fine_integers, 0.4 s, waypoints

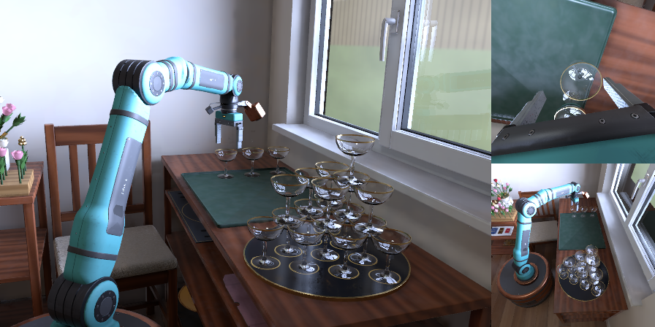R 189 792 908, 0 0 -100, -87 50 0, 110. Base. Camera 743 -934 1295, -26 93 -25, 96 28 3
18862,79195,90793,15683,-27220,81,11000,0,0,0

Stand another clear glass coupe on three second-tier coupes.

17739,80475,90247,15673,-27212,5,11000,-1,0,3
